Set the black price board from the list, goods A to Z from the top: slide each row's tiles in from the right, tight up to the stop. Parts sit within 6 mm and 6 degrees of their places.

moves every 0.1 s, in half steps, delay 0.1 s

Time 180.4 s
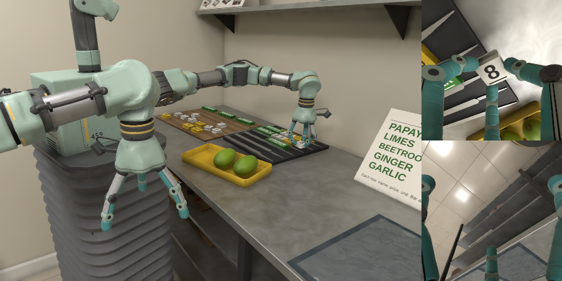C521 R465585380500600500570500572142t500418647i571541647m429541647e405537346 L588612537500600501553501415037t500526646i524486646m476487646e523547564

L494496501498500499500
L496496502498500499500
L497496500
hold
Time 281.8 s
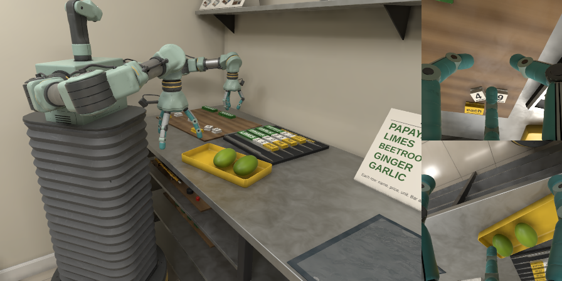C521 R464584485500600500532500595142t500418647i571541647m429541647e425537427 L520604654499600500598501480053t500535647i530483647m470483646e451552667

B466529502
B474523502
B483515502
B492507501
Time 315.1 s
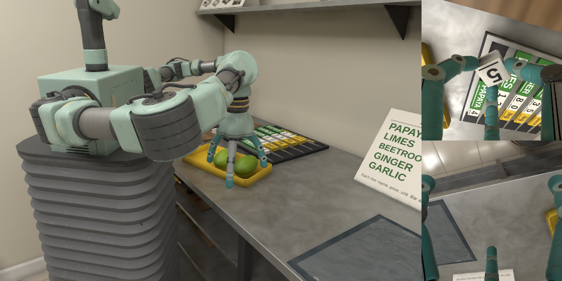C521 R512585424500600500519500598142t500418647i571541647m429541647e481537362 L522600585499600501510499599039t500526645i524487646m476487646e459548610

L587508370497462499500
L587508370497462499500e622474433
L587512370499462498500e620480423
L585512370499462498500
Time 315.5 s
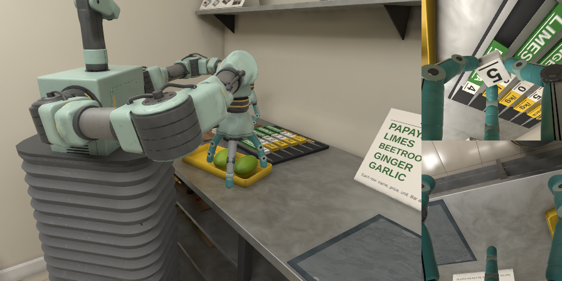C521 R512585424500600500519500598142t500418647i571541647m429541647e481536362 L537602563499600500487500599039t500526645i524487646m476487646e481543599

L585518370499462498500
L585518370499462498500
L586524372499462498500t500496499i489503496
L583528376499464498500
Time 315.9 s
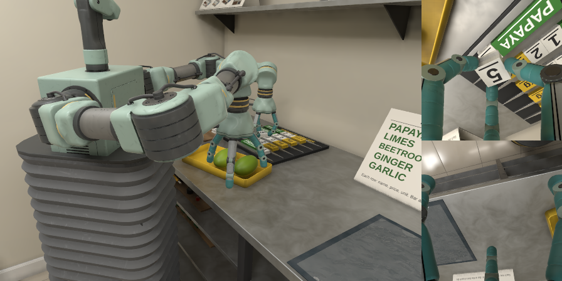C521 R512585424500600500519500598142t500418647i571541647m429541647e481537362 L553605540499600500464500593039t500526645i524487646m476487646e500544582

L568534399499470498500
L548534425499478498500m512504495
L523522461499488498500
L509508484499494498500
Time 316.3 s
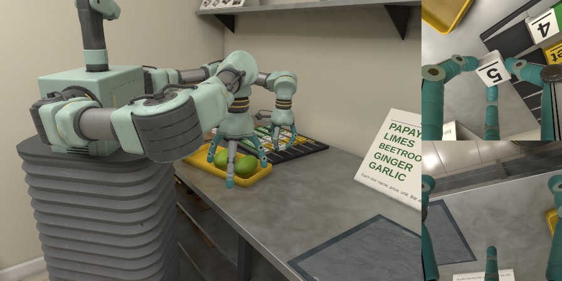C521 R512585424500600500519500598142t500418647i571541647m429541647e481537362 L565612523499600500449500586039t500527646i524486646m476487646e510548567

hold
hold
hold
L496516500501498497500
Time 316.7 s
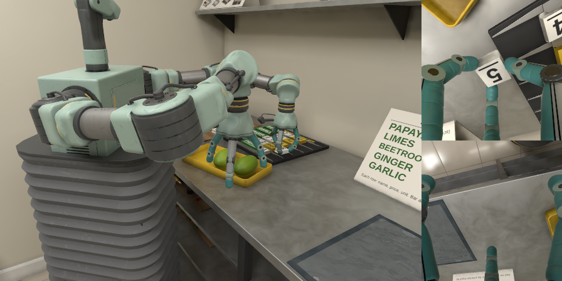C521 R512584424500600500519500598142t500418647i571541647m429541647e481537362 L565612522499600500447500585039t500526646i524486646m476486646e510548567

L494536500501496497500
L491548504502494499500
L490544508
L490530508
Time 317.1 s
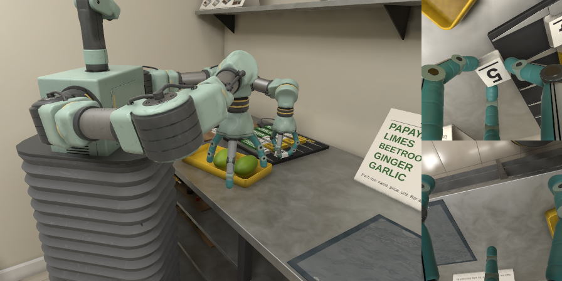C521 R512585424500600500519500598142t500418647i571541647m429541647e481537362 L565619522500600500445500584039t500526646i524486646m476486646e510552567

L489518511
L485506517
L480502527
L477498530
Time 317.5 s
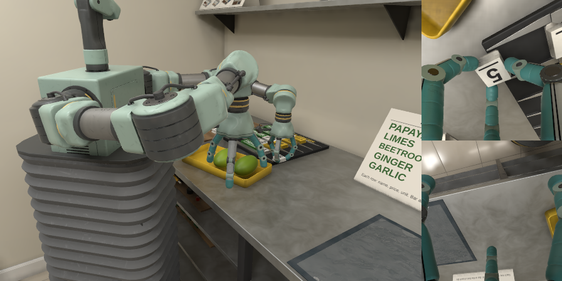C521 R512585424500600500519500598142t500418647i571541647m429541647e481537362 L563622525500600500445500584039t500526646i524486646m476486646e508554570

L479498530
L486496518
hold
Lm512504496
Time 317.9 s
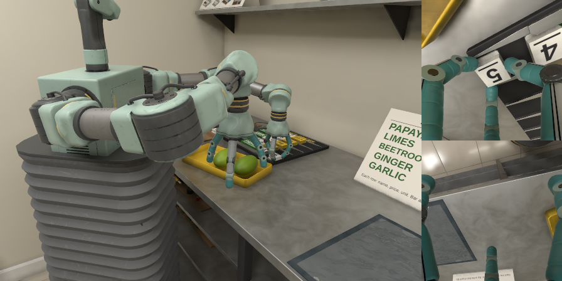C521 R512585424500600500519500598142t500418647i571541647m429541647e481537362 L560623529500600500445500584039t500526645i524486646m476486646e506554574

L497498499
hold
Lt500497499i492503497m509503497
Lt500499500i497501499m503501499
L496496500502498499500t500501500i501500500m499500500
L497494499504498499500t500502500i502499500m498499500
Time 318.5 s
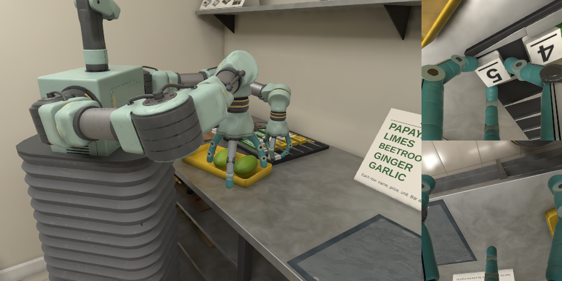C521 R512585424500600500519500598142t500418647i571541647m429541647e481537362 L560622530500600500445500584039t500527646i524486646m476486646e506554574

L499494496507500495500t500504500i503498500m497498500
L499490486516500492500t500505500i504498500m496497500
L499484477528500485500t500505500i505497500
L503482469538500481500i506497501m497498500
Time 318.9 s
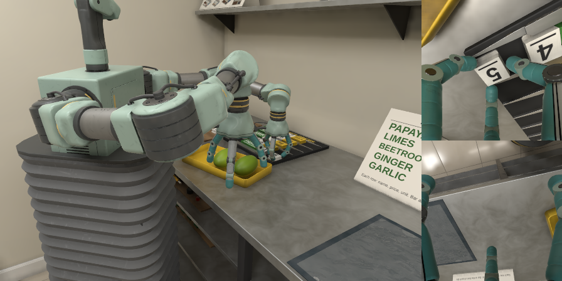C521 R512585424500600500519500598142t500418647i571541647m429541647e481537362 L560622529502600504445498583045t500530646i526485646m473484646e506553574

L509482469540500480500t500503501i503499501
L519488482529500487500
L529492502516500492500
L530498523
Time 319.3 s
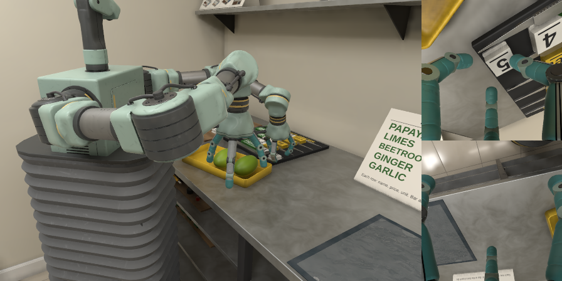C521 R512585424500600500519500598142t500418647i571541647m429541647e481537362 L563619525513595527444485581054t500535647i531482647m470482646e512548564

L522502534
L500502545
L481500550
L467498554
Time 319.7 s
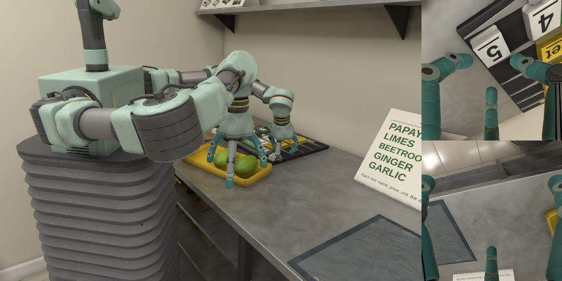C521 R512585424500600500519500598142t500418647i571541647m429541647e481537362 L566620531514595528444485581054t500535647i531482647m470482646e510549567

L463498553e471494548
L463498553
L464496551
L471496541
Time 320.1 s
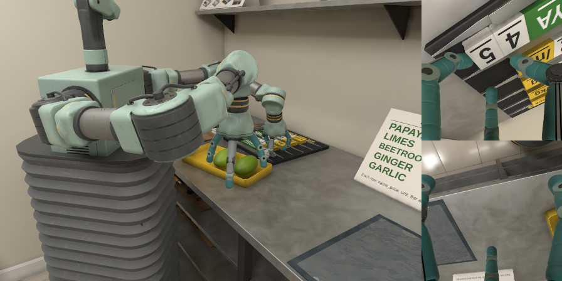C521 R512585424500600500519500598142t500418647i571541647m429541647e481537362 L561620541514595527444485581054t500535647i531482647m470482646e504548577

L480496527
L493492509
L499486498499500503500
L494472507488500507500
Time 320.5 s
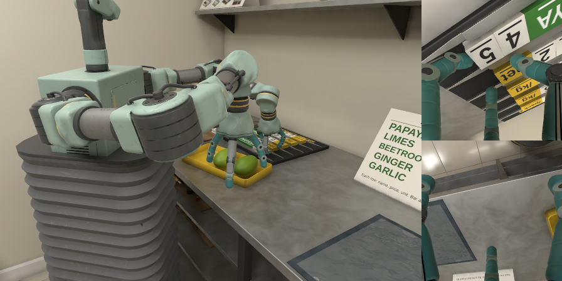C521 R512585424500600500519500598142t500418647i571541647m429541647e481537362 L558620546514595527444485581054t500535647i531482647m470482646e502548580

L482462531475500514500
L460458574468504517500
L441460607470508516500
L425468628476508511500
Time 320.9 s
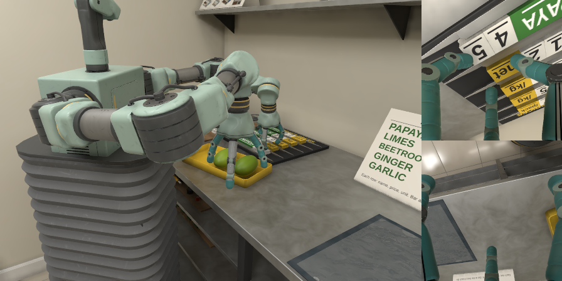C521 R512585424500600500519500598142t500418647i571541647m429541647e481537362 L554614552507599514446492583054t500535647i531482647m470482646e492546590

L421474634484508508500
L420478632488506507500
L422482631491506505500
L422486631495504504500
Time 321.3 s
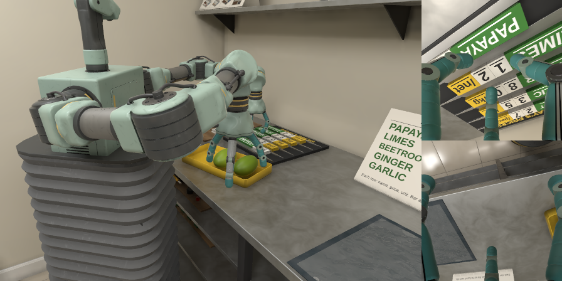C521 R512584424500600500519500598142t500418647i571541647m429541647e481537362 L541610575502600503450499587054t500535647i531482647m470482646e472548604

L423488633497504503500
L420490632499504503500
L423490629498504501500
L433492610500504500500
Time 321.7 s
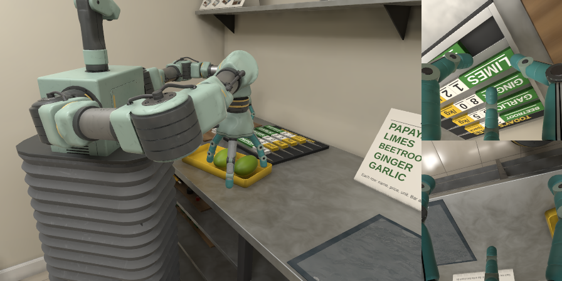C521 R512585424500600500519500598142t500418647i571541647m429541647e481537362 L529609596501600500452500588054t500535647i531482647m470482646e459550610

L449494584
L469494546
hold
L496496501
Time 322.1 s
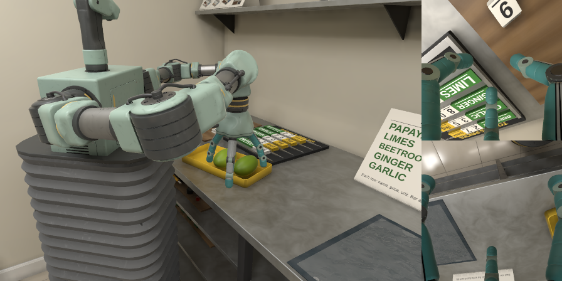C521 R512584424500600500519500598142t500418647i571541647m429541647e481537362 L519608613501600500454501589054t500535647i531482647m470482646e448553613

hold
hold
B500500501
B498502510
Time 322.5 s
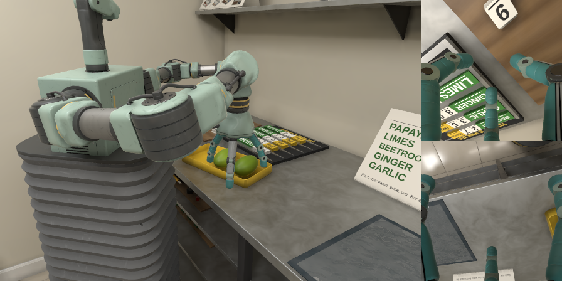C521 R512585424500600500519500598142t500418647i571541647m429541647e481537362 L519608613501600500453500589054t500535647i531482647m470482646e448553613

B495504527
B491507546
B489509560
B487510566
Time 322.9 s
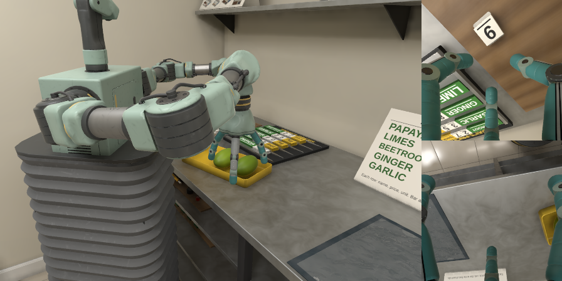C521 R514585435500600500511500599142t500418647i571541647m429541647e490537373 L505608624500600500446500584054t500535647i531482647m470482646e430553619

B488510564
B490509555
B493506540
B496503521
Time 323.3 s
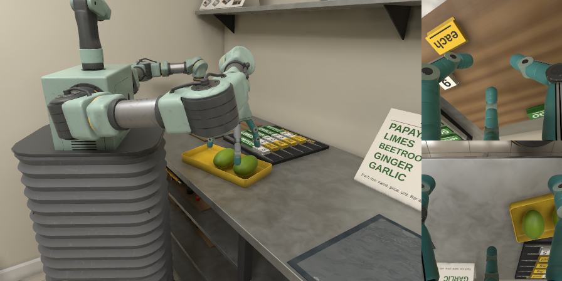C521 R514584458500600500494500600142t500418647i571541647m429541647e500537391 L474608643501600500433501574054t500535647i531482647m470482646e404553625

hold
hold
hold
hold
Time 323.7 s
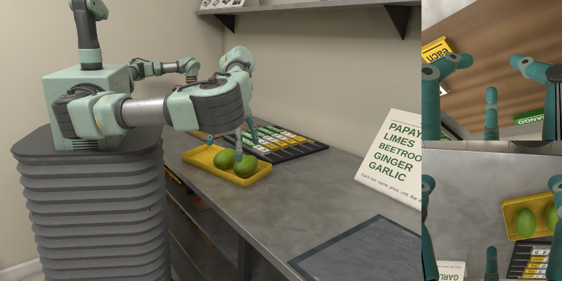C521 R515585460500600500492500600142t500418647i571541647m429541647e501537392 L471608644501600500431500573054t500535647i531482647m470482646e402552625

hold
hold
hold
hold
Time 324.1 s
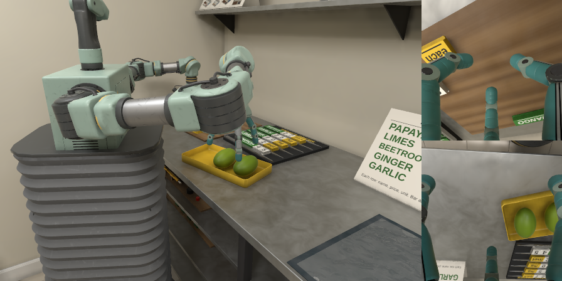C521 R515584461500600500492500600142t500418647i571541647m429541647e501537392 L470608644501600500431500573054t500535647i531482647m470482646e402553625

L479496516t500499500i499500500
R498498498 L456498539500502500500t500496499i495503499m504503499
L424500568t500499500i499500500m500501500
L410500581500504500500m500500501
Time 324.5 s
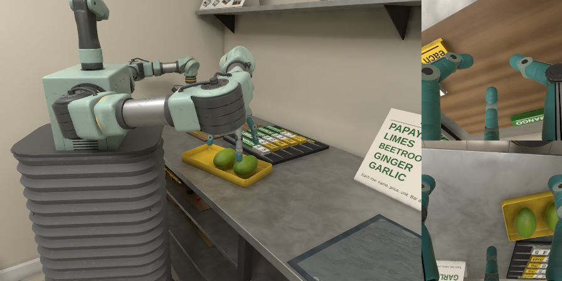C521 R515585460500600500492500600142t500418647i571541647m429541647e501537392 L467608648501600500432500573050t500533646i529484646m471483646e398553625

L399502592i501499500
L399502592500504500500
L399502592502504502500
L401502592502506502500e490504497
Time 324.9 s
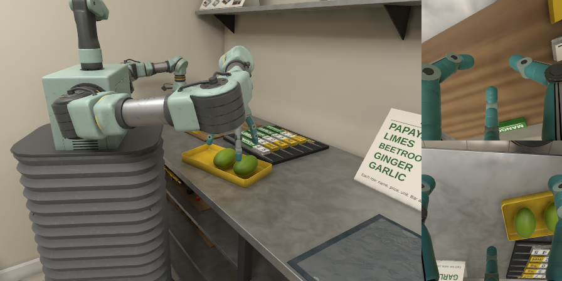C521 R514584461500600500492500600142t500418647i571541647m429541647e501537392 L452609662501600499433501574052t500534647i529483646m470483647e392554624

L401504594502506502500
L402506590500508500500
L417510575502508500500
L439510552502510500500
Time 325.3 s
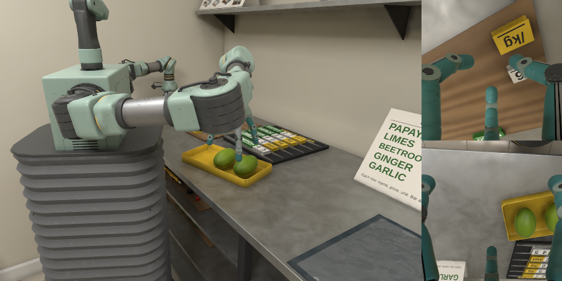C521 R515585460500600500492500600142t500418647i571541647m429541647e501537392 L432611681500600499436501577052t500534647i529483646m470483647e391554624

L467506527
hold
hold
hold
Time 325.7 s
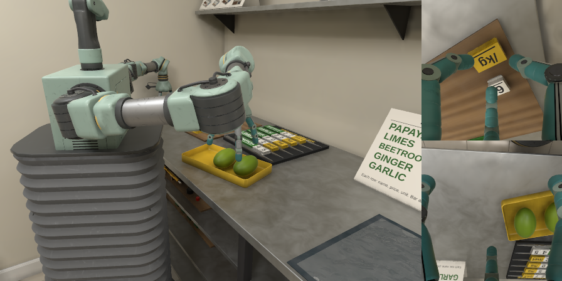C521 R515585460500600500492500600142t500418647i571541647m429541647e501537392 L427612686500600500439500579052t500534647i529483646m470483647e392553624

hold
L496518498
L496540498
L496556496
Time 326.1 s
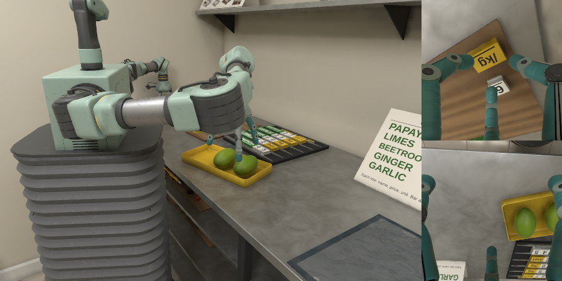C521 R515585460500600500492500600142t500418647i571541647m429541647e501537392 L426614686500600500439500579052t500534647i529483646m470483647e392554624

L498552496500500500500
L496540496
L496526496
L498512496
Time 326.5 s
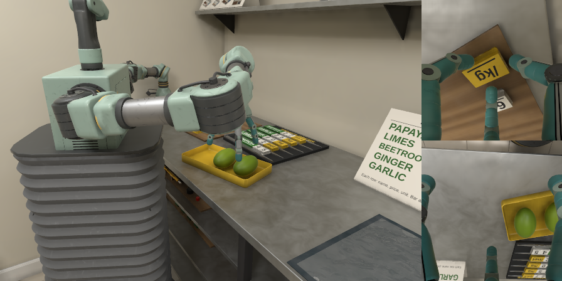C521 R515585461500600500492500600142t500418647i571541647m429541647e501537392 L426623686500600500439500579052t500534647i529483646m470483647e393555624

hold
hold
L498496498
hold
hold
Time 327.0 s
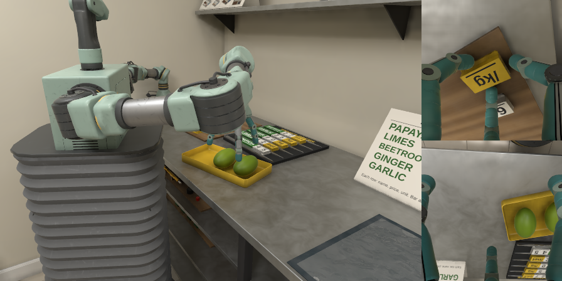C521 R515585460500600500492500600142t500418647i571541647m429541647e501537392 L426625686500600500439500579052t500534647i529483646m470483647e393555624

Lt500496500i497502500m505503499
Lt500489500i491506500m510506499
Lt500496499i496503499m505503498
Lt500498500i500500501m502501500
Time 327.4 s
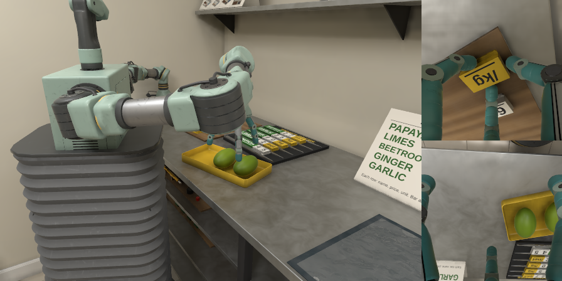C521 R515585460500600500492500600142t500418647i571541647m429541647e501537392 L426625686500600500439500579040t500527647i525486647m475486647e394555624

Lt500498499i498501499m502501499
Lt500494499i493504498m507503498
Lt500491497i488506496m511506496
Lt500491497i488506496m512506496
L498494496
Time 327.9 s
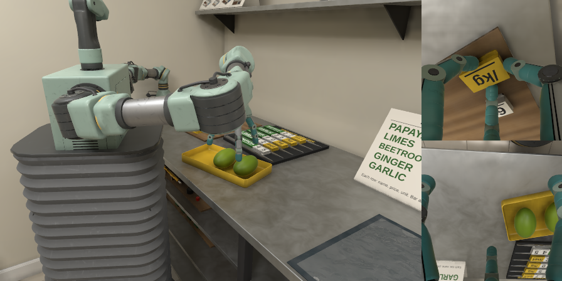C521 R515585461500600500492500600142t500418647i571541647m429541647e501537392 L426625686500600500439500579037t500525646i524487646m477487646e394555624

L498480496
L501464494
L515440484
L531422469e492490501
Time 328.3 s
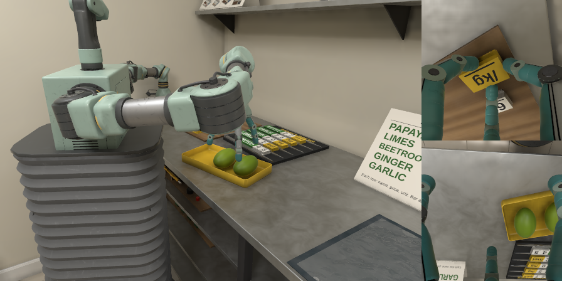C521 R515585461500600500492500600142t500418647i571541647m429541647e501537392 L426621686500600500439500579037t500525646i524487646m477487646e393555624

L557418442e486494497
L578424416500502500500e490494501
L594440396e498496500
L599454388e510494503
